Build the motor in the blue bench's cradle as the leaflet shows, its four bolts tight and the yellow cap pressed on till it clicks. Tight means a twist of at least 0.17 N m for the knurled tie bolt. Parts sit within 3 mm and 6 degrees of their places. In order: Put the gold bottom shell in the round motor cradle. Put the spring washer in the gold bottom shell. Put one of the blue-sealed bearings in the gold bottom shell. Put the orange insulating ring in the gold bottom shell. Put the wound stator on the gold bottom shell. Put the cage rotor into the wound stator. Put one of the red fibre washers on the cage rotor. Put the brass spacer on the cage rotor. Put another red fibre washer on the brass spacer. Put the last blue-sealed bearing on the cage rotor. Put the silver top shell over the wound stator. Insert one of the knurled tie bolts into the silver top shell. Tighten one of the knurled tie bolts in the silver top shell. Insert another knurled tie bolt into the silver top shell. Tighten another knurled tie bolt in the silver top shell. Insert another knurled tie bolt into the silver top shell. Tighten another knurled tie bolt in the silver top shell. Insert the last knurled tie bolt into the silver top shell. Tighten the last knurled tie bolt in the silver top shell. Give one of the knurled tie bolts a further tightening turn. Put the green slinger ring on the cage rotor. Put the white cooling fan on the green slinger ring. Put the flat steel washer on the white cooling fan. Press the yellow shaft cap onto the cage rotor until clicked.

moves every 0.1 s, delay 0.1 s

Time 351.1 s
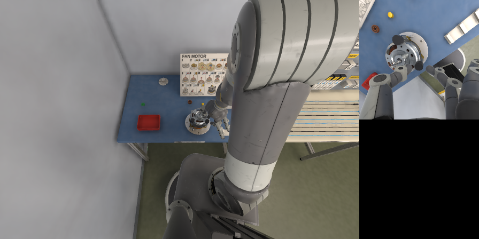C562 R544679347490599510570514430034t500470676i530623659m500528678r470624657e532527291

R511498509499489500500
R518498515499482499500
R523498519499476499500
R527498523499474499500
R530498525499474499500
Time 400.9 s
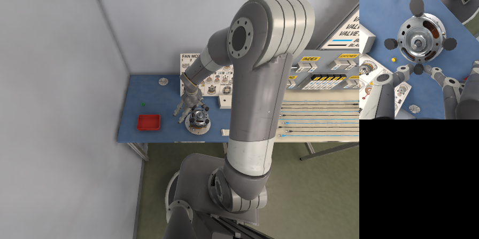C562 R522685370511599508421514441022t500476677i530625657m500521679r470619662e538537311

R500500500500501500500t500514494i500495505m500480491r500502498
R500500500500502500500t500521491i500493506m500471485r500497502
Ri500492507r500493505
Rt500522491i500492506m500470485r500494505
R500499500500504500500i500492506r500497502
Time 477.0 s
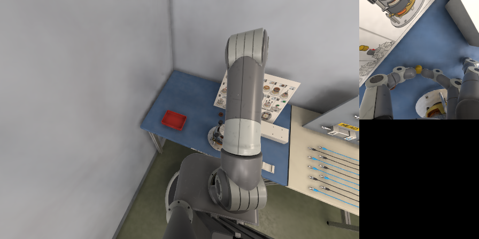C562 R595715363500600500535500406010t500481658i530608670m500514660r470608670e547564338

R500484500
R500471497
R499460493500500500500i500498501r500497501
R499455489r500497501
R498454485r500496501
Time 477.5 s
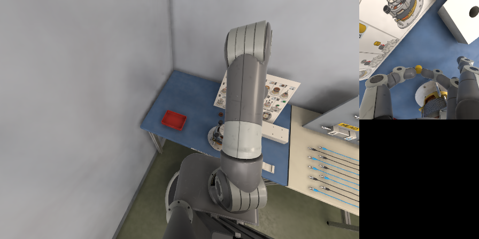C562 R595704362500600500535500406010t500481658i530600674m500514660r470600674e544556332

R497455480i500499500r500496502
R494457475
R489461471i500498500
R483465468499501500500i500497501
R477472466
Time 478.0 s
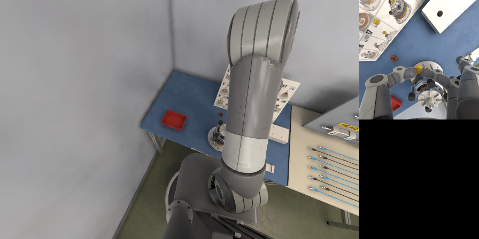C562 R592680350500600501535501406010t500481658i530598675m500514660r470595676e538537312

R471479467499501500500
R466486471e497480452
R462493477498502500500e501484457
R465498484e503490468
R473501491499501500500e501495482
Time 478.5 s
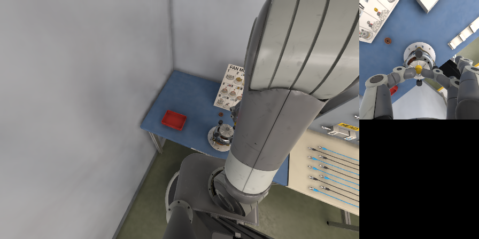C562 R578669335500600501533501406010t500481658i530596676m500514660r470595676e535524285

R483502495
R492501498
hold
R500500500
hold
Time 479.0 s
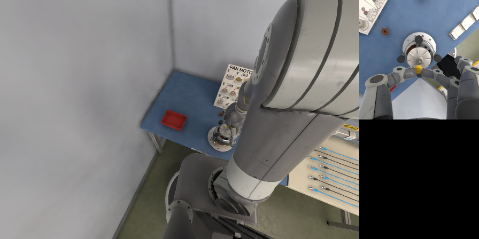C562 R568669331500600500531500405010t500481658i530596676m500514660r470595676e535523279

hold
hold
hold
R503507500500500501500
R505513500
R504513501
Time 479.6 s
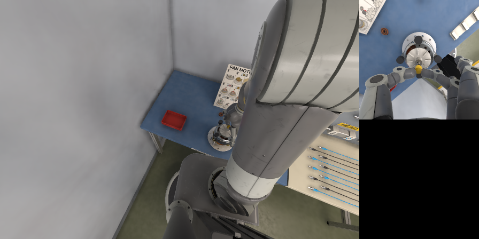C562 R568672331499600500532500405010t500481658i530596676m500514660r470595676e535523282

R501509500
R500505499
R500504500
hold
hold
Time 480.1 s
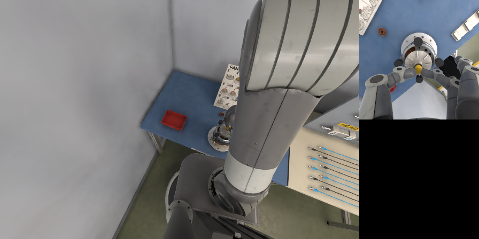C562 R569676331499600500532500405010t500481658i530596676m500514660r470595676e533525288

hold
hold
R500502500t500507496i500501500m500490495r500501499
R500504500t500511494i500503499m500484492r500503498
R500504500t500513492i500501499m500480488r500502499
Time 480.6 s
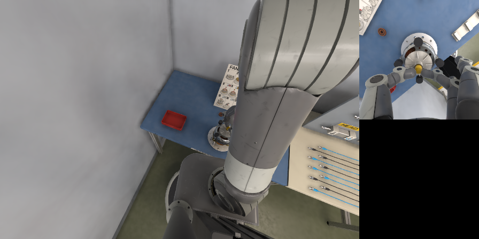C562 R569676331499600500532500405010t500481658i530596676m500514660r470595676e533526288

R500504500i500499500
R500505500t500514492i500498501r500499501
R500506500r500498501
hold
hold
hold
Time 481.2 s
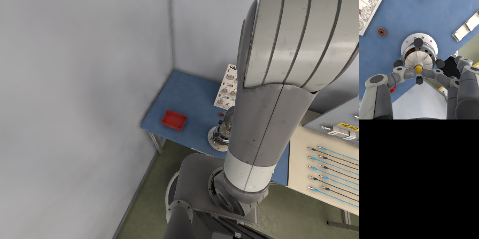C562 R569677332499600500532500405010t500481657i530596676m500515659r470595676e533526290

R499503499
R499501499
R500500500
R500499500
R500498500
hold
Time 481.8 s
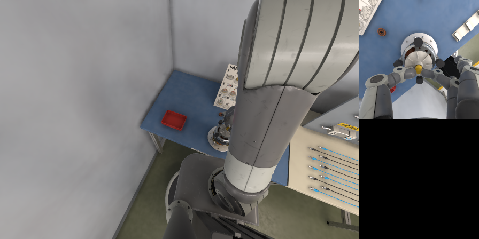C562 R569677331499600500532500405010t500482658i530596676m500515660r470595676e533526289

R500498500t500513492i500499500m500479487r500499500
hold
hold
hold
Rt500507496m500489494
Rt500500499m500499500
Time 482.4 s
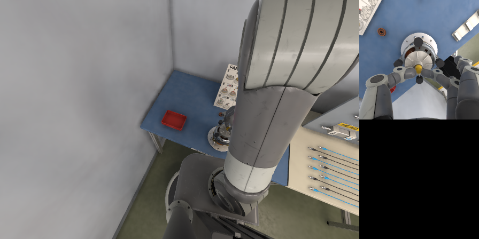C562 R569676331499600500532500405009t500481659i530594676m500514661r470594676e533526289

Rt500498500m500502500
Rt500497500m500503500
Rt500495500m500505499
Rt500491500i500511494m500510500r500511494
Rt500491500i500520489m500511499r500517491
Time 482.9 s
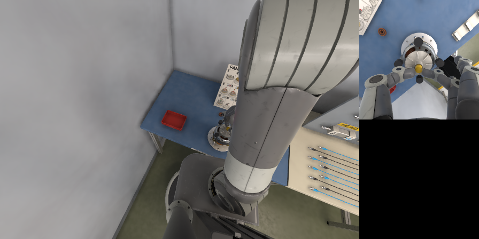C562 R569676331499600500532500405015t500479658i530594676m500517661r470594676e533526288

Ri500520488m500508500r500522487
Ri500518488r500518488
Ri500512491r500512491
Ri500508494r500508494
Rr500505496
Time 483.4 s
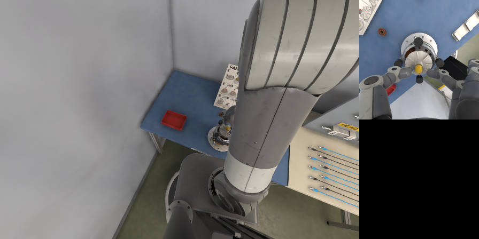C562 R569676331499600500532500405033t500470658i530621661m500527660r470619661e533526288

R500496500i500502498
R500488500
R500479498r500502498
R499471496i500503497e525486457
R498469495e541487448
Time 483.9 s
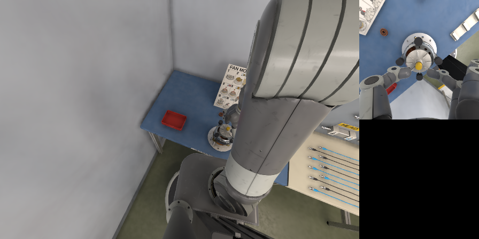C562 R569672331499600500532500405034t500470658i530622659m500527660r470622660e535523282

R498473493e549492449
R498477491e547498455
R497479491e536502460
R498481492e522503468
R498484493e510502477
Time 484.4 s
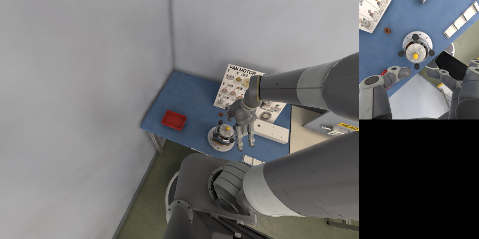C562 R567657327499600500532501405034t500470658i530622659m500527660r470622659e559520255

R499491497
R500497499
hold
R500500500
hold
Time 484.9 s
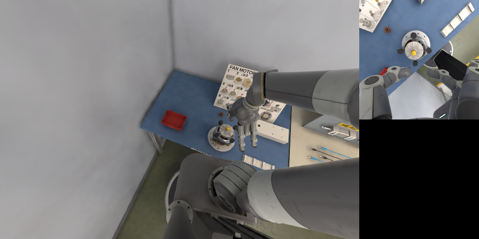C562 R567652325499600500532500405034t500470658i530622659m500527660r470622659e562521249

hold
hold
hold
hold
hold
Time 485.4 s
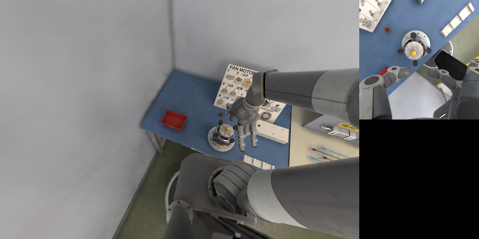C562 R567652325499600500532500405034t500470658i530622659m500527660r470622659e562521249

hold
hold
hold
hold
hold
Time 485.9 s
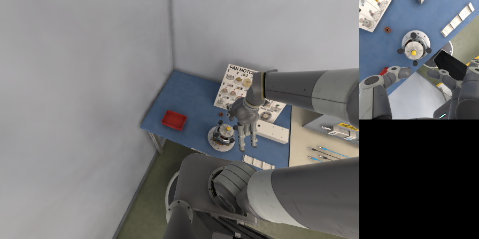C562 R567652325499600500532500405034t500470658i530622659m500527660r470622659e562521249

done
